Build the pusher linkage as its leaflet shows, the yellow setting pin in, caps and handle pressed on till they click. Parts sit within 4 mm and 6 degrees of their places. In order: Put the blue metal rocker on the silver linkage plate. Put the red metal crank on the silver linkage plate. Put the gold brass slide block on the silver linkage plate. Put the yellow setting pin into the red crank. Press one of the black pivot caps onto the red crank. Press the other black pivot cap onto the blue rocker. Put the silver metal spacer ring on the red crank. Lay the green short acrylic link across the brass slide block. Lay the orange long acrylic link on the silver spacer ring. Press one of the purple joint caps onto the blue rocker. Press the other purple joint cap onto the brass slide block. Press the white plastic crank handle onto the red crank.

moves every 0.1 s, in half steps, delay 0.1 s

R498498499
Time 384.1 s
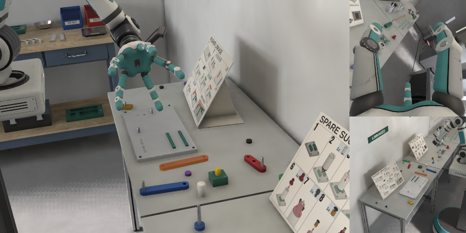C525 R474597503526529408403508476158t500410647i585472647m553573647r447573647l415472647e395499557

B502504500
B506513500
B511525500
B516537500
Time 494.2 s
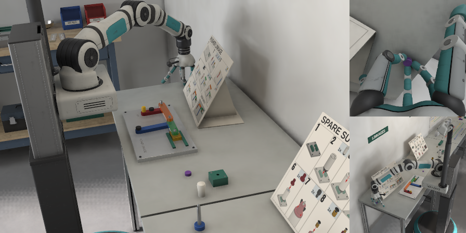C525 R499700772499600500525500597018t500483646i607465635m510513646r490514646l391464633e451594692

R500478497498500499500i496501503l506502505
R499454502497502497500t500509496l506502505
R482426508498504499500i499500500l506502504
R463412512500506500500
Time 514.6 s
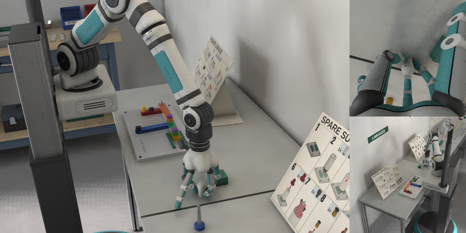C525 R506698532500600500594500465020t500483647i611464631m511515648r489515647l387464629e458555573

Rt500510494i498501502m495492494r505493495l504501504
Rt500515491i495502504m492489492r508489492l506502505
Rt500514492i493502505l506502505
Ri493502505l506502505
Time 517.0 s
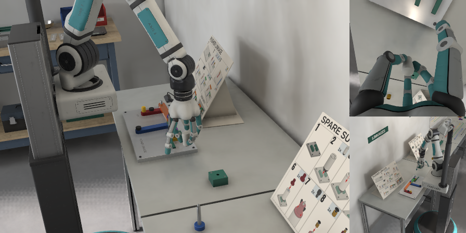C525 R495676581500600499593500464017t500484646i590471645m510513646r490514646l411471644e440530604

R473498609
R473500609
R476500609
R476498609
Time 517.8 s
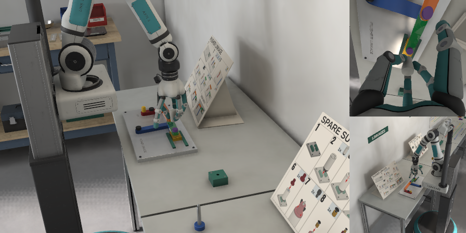C525 R484676628500600499593499463017t500484646i590471645m510513646r490514646l411471644e431526621

R476498609
R476500609
R476500609503502500500
R476500609
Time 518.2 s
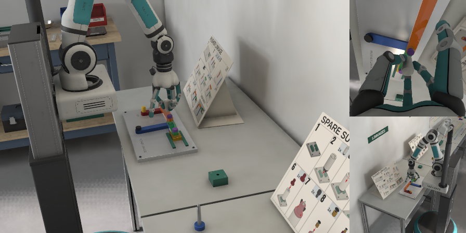C525 R478676652501600499593499462017t500484646i590471645m510513646r490514646l411471644e430527629

R477498611
R477498611
R477498608
R480498589
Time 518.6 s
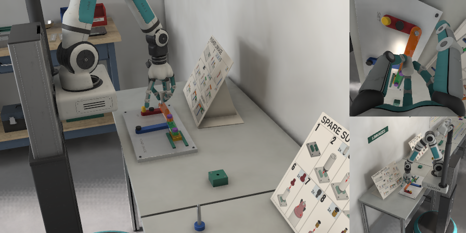C525 R473676675501600499592499462017t500484646i590471645m510513646r490514646l411471644e430528638

R486500568
R493500539
R497498513
hold
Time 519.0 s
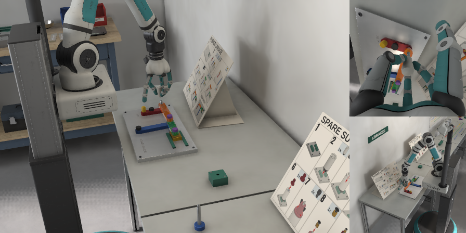C525 R471676685501600499592499462017t500484646i590471645m510513646r490514646l411471644e430530643

hold
R500498500
hold
R500506497t500519488i501500499m489486491r511487491l499500500
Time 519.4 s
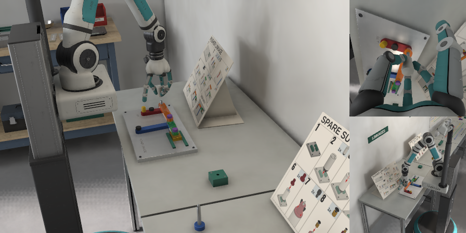C525 R471676685500600500592500462017t500484646i590471645m510513646r490514646l411471644e430530643

R503522497t500524483i500500499m487483487r513483487
R503532497m486482487r514483487l500500501
R501530498
R500526497t500523484m486482486r514482486
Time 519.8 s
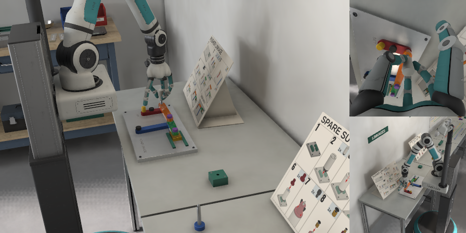C525 R471682685500600500592500462016t500486645i589471645m510514646r490514646l410471645e434532646

R500524497
R500524497
R500524497
R500528497
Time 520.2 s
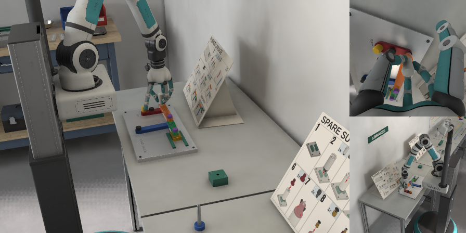C525 R471685685501600500592499462015t500485645i589471644m509513645r490514645l410471645e437534649

hold
R498520499
R498512499i500500501r513483488
R500506497
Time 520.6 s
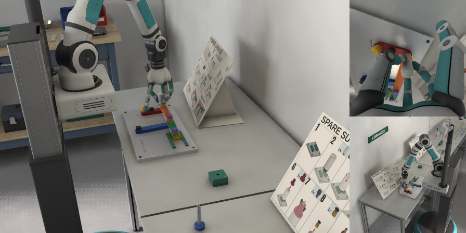C525 R471686685501600500592499462015t500485645i590471645m509512645r490513645l410471645e437534649

R500506497
hold
R498508499500502500500
hold
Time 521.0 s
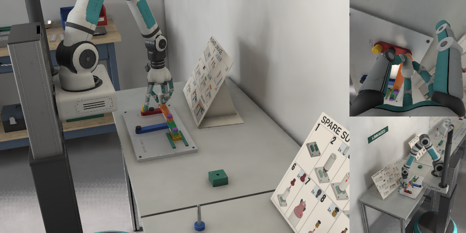C525 R471686685501600500592499461015t500485645i590471645m509512645r490513645l410471645e437534649

hold
R500500497
R500492497
R500492497
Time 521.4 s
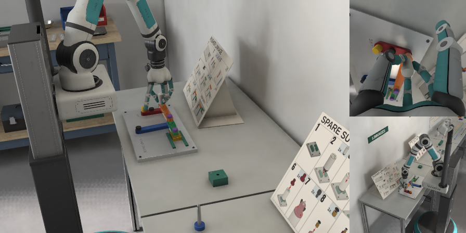C525 R471685685501600500592499461016t500485645i590471645m509513645r490513645l410471645e436534649

hold
hold
R498498499t500513493m493491494r507491494
R498502499t500501500m500500501r500499500
Rt500499500m500501500r499500500
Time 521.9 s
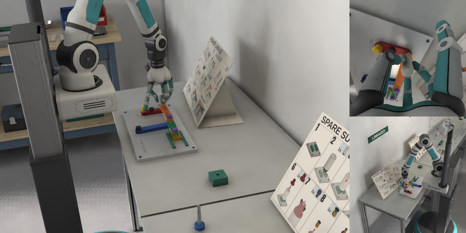C525 R471685685501600500592499461018t500483646i590471645m510513646r489514646l410471645e436534649

Rm500501500r500501500
Rt500500499m500501499r500501499
R500496497t500502499m499499499r501499499
R500476497t500499499m501502499r499501499
R497452497501500498500t500494499i507498496m504506500r496505500l493498496
R497430497511500491500t500488499i513496492m508511500r493510500l487496492
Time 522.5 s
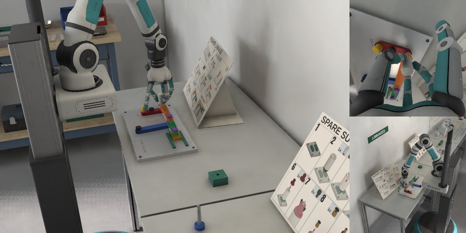C525 R472682685501600500592499461022t500481646i590471645m510515645r488516645l410471645e433531645

R497420497520500480500t500485500i514495491m508511501r491514501l487496492
R500418500524500476500t500487501i514495490m508510501r492512501l487496491
R506420505524500476500t500491501i511496492m506508501l489496491
R518426516524500476500i508497493l491497493
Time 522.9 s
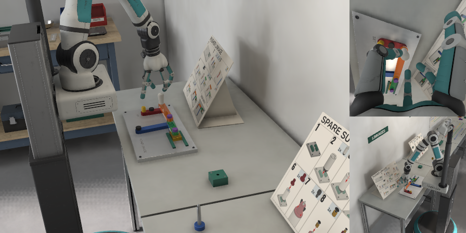C525 R472665686515598514591492460054t500465646i606466635m519527646r479529646l395466636e417524629

R527434527525498474500i505498496r499501500l494498495
R539444537525498474500
R544456541524500476500
R542470540521500479500
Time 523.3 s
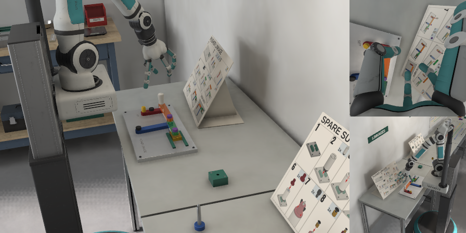C525 R479652693532589532589482459060t500462646i612463629m522531647r478531646l387463629e410523621

R535480533517500483500
R521490518511500491500
hold
hold
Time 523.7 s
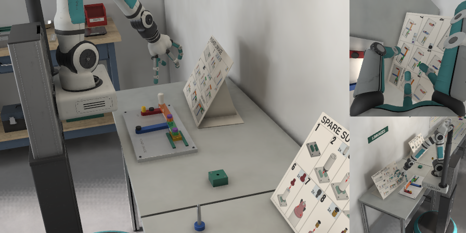C525 R485648699540582540588478457060t500462646i613463629m522531647r478531646l387463629e411523623

R500496494501500498500
hold
R500498497
hold
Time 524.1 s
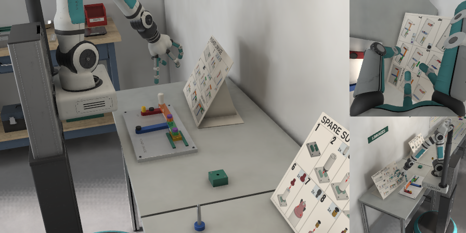C525 R485648699541582541587478457060t500462646i613463629m522531647r478531646l387463629e411523623

hold
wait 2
R501500496
R501500493
hold
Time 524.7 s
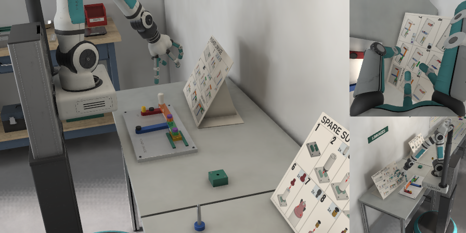C525 R485648699541582541587478457060t500462646i613463629m522531647r478531646l387463629e411523623

hold
hold
hold
hold
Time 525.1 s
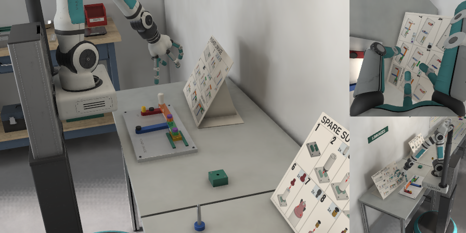C525 R485648699541582541587478457060t500462646i613463629m522531647r478531646l387463629e411523623

hold
hold
hold
hold
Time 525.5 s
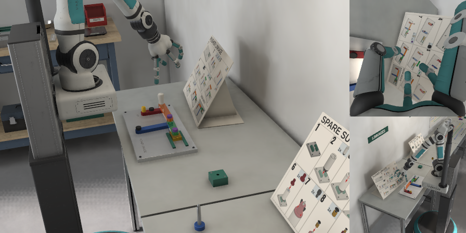C525 R485648699541582541587478457060t500462646i613463629m522531647r478531646l387463629e411523623

done
